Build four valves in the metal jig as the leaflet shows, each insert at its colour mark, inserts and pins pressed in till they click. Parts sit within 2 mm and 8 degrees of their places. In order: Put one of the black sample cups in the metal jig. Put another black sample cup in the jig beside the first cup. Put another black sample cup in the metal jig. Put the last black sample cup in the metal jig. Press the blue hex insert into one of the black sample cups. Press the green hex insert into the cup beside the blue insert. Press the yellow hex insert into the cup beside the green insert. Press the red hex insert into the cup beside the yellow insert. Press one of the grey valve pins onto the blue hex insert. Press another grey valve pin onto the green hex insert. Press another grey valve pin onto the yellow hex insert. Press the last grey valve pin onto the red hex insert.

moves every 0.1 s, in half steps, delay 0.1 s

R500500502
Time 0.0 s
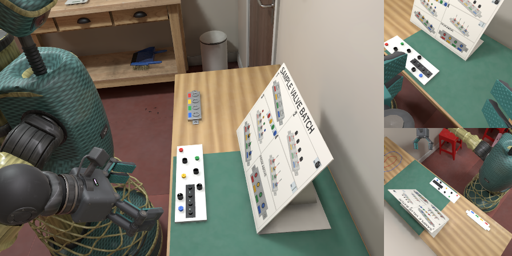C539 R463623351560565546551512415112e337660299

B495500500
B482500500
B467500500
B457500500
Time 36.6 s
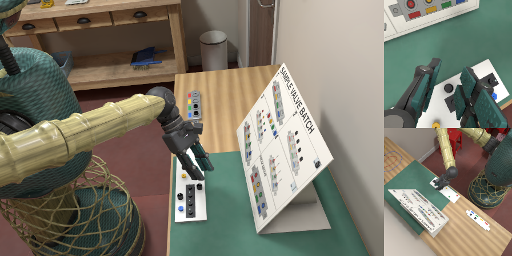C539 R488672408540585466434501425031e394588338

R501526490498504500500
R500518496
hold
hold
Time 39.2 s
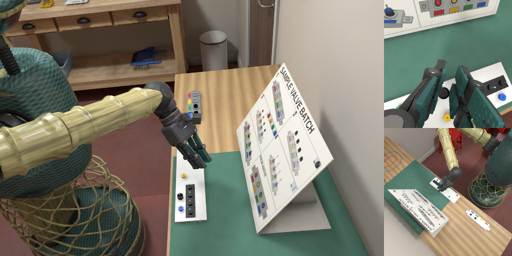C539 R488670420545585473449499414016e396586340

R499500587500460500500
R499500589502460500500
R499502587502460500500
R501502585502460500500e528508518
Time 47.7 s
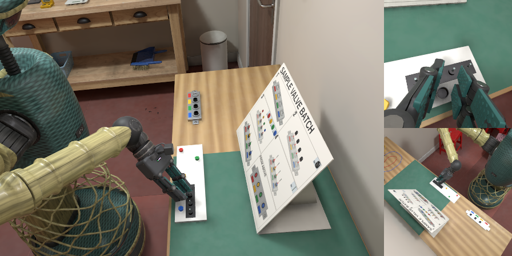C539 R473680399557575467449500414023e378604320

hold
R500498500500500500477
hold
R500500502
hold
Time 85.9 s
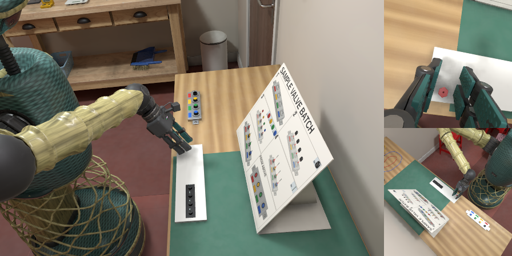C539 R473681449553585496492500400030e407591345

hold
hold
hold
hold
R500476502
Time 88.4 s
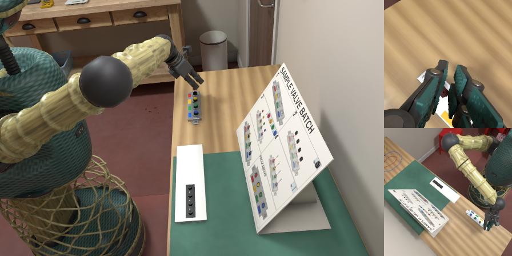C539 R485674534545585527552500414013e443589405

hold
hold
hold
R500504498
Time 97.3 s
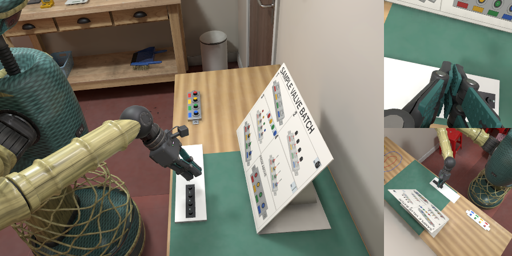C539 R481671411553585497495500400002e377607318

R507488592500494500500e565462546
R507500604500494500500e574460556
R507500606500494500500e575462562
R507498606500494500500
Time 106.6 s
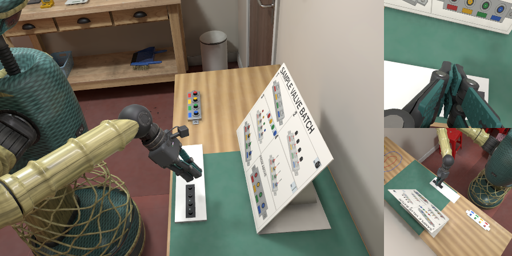C539 R482669408553585496493500400002e374608317

R506500610500494500500e578458554
R506500612500494500500e579458560
R504500609502494500500
R504500609502494500500
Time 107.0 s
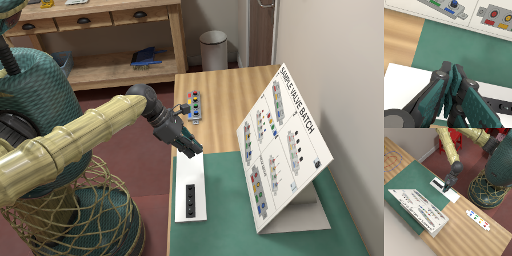C539 R483668431553585498497499400002e390597329

R506500610500494500500
R506500610500494500500
R504500611502494500500e569474577
R505500607502494500500e567480577
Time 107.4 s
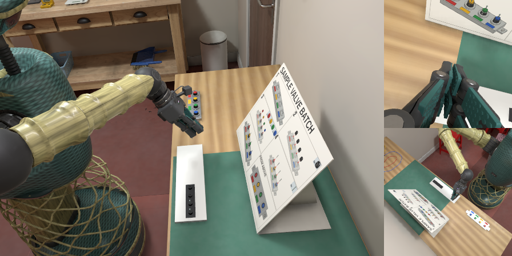C539 R484668455553585500501499400002e406588346

R504500609500492500500e564480583
R504500609500492500500e558482586
R504498611502494498500e555484590
R506500610502494498500e551486591
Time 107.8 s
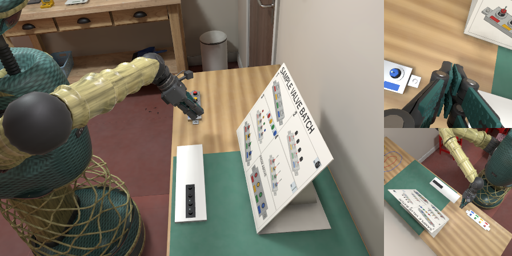C539 R485668478552585502505499400002e420584365

R506500610e549490593
R505502607500494500500
R504506595500494500500
R502514579
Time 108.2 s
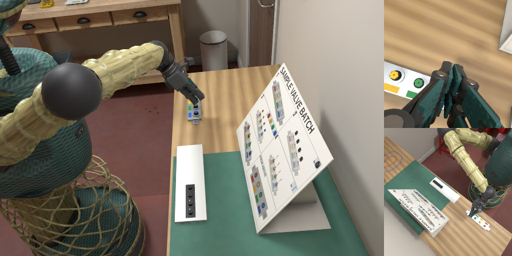C539 R486669502552585504509499400002e431581385

R502524549502496498500
R501528520
R500518502
R500506498500500500500
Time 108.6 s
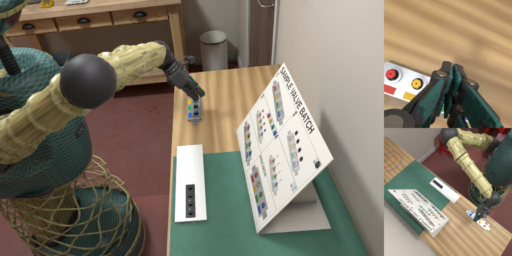C539 R487674511553585506511500401002e436583396

hold
hold
R500504500
R500508500
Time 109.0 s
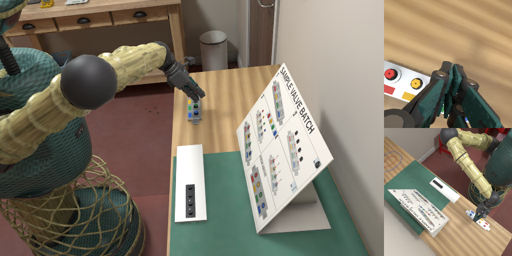C539 R487674511553585506511500401002e436583396

R500512500
R500510500
hold
hold
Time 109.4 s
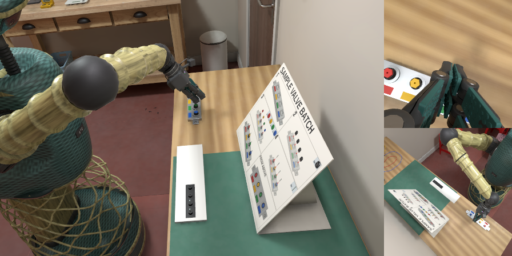C539 R487676511553585506511500401002e437584397

R500502500
hold
hold
hold
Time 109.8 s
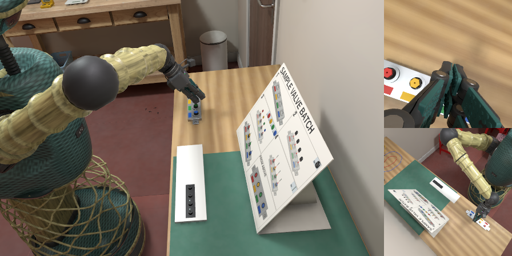C539 R487676510553585506511500401002e437584397

R500506500
R502512500
R502516502
R502516502
R502512500
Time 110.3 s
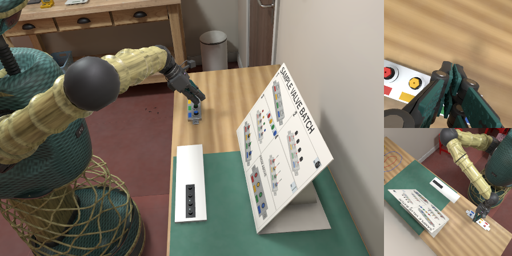C539 R487678511553585506511500401002e438585397

hold
hold
hold
R500500500
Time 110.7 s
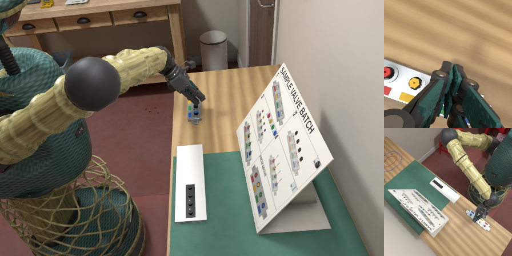C539 R487678511553585506511500401002e438585397

R500494500500500500517
R500494500
R500496500
hold
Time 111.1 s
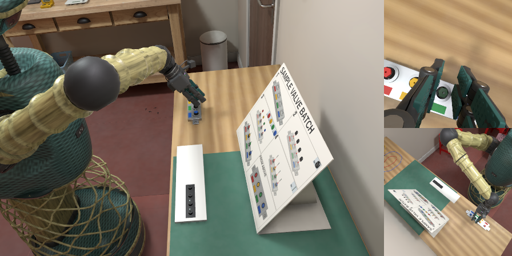C539 R487677511553585506511500401023e437584397

R500496500
R498476498
R499456490
R498458455500502500500
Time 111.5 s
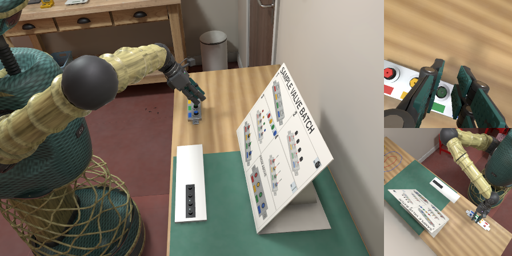C539 R487674510553585506511500401023e437583396

R496474417500506500500
R495490393500506500500e460506404
R496498389500506500500e458514400
R496500391500506500500e452514403
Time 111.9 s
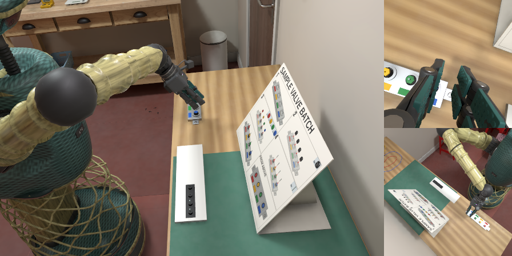C539 R486669492553585504508500400023e429582382

R494500390500506502500e447514409
R494500390498506502500e445516410
R496500391498506500500e440520412
R496502391498506500500
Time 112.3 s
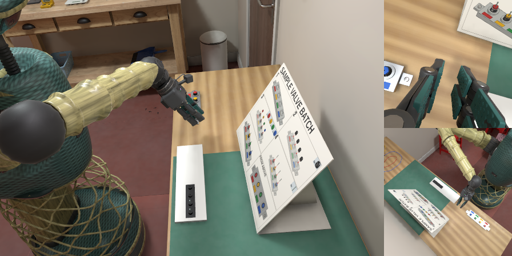C539 R485669468553585502503500400023e418585360

R496500389500508500500
R496500389500508500500
R496500391498506502500
R494502390498506502500e429538427
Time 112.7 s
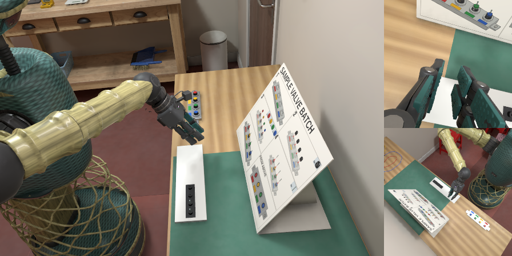C539 R484669444553585500499501400023e403591341

R494502390498508500500e426544428
R494500390500508500500
R496498391500506500500
R496500391498506500500
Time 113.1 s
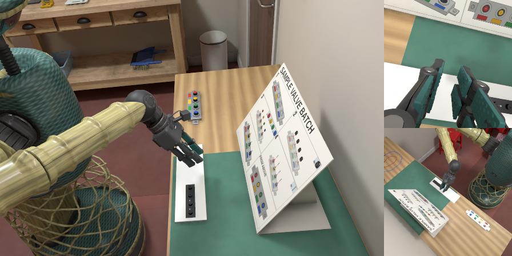C539 R483669420553585497494501400023e386600326

R495502393498506502500
R496508403498506502500
R496514419498506500500
R498524451
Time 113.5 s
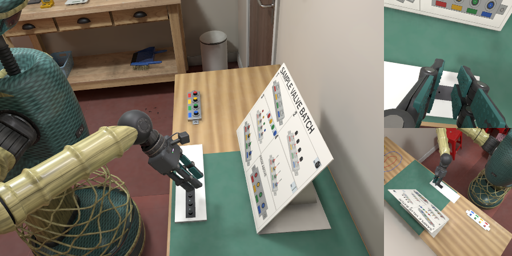C539 R482671397553585495490500400023e370610315

R500528482
R500518498
hold
hold
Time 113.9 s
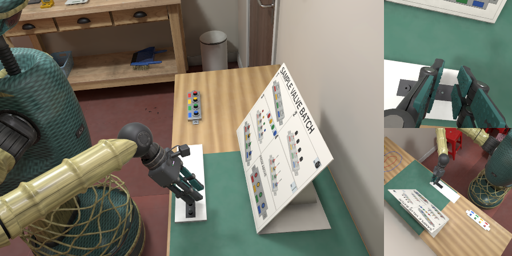C539 R482675393553585494489500401023e366614312

R500500502
hold
hold
R500500502
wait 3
R500510502
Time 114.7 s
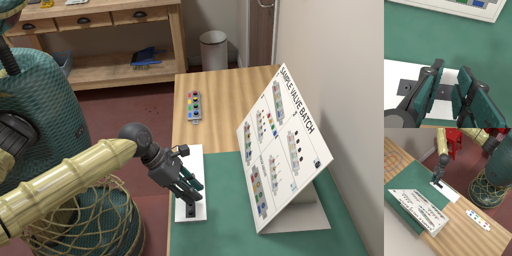C539 R482675393553585494489500401023e366614312

R500522502
R500520502
R500510502
hold
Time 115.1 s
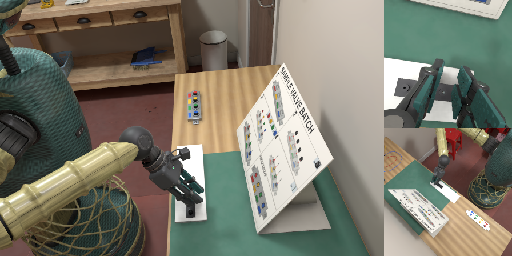C539 R482679393553585494489499401023e367615312

hold
R500500500500500500477
hold
hold
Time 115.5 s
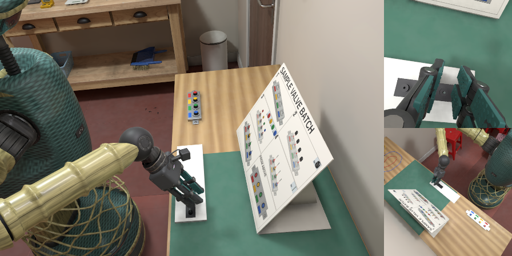C539 R482679393553585494489500401023e367615312

hold
hold
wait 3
R500492502e500506498
R500484502
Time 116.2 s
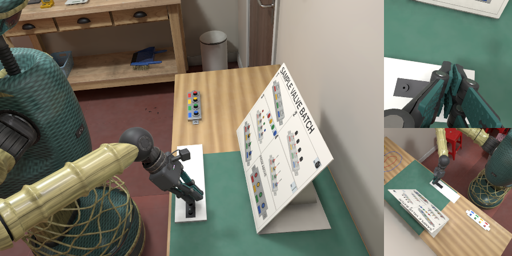C539 R482679393553585494489500401002e367615312

R500478500
R500474504
R499462522
R503450543
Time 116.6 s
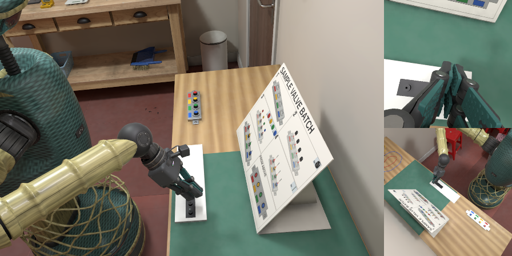C539 R482675393553585494489500401002e367615312

R505464573500498500500
R504488595500494500500
R505500607500492500500
R504500609502494500500e576458552
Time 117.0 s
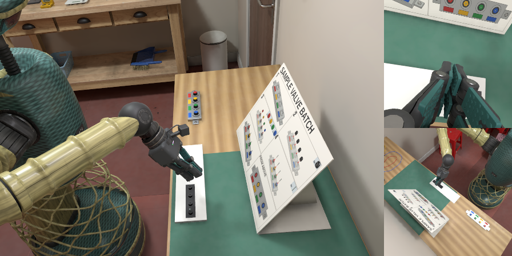C539 R482668407553585495491499400002e376605319

R504500609502494500500e578460556
R505500607500494500500e575462560
R503500605500494500500
R505500607502494500500
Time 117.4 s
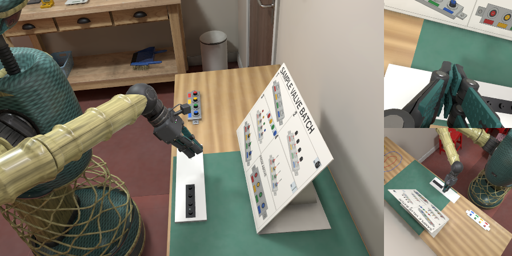C539 R483668431553585497495499400002e392595331

R505498607502494500500
R503500607500494500500
R503500607500494500500
R505500607502494500500e563480578
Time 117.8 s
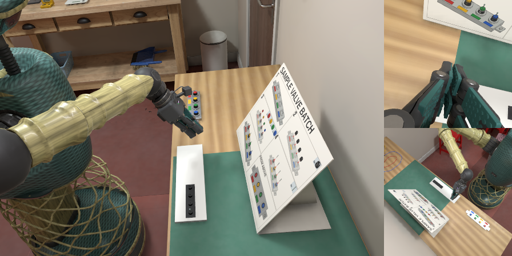C539 R484668454553585499499499400002e407587348

R505500605502494498500e561486580
R505500605500494498500e558486584
R503498607500494500500
R503500607500494500500
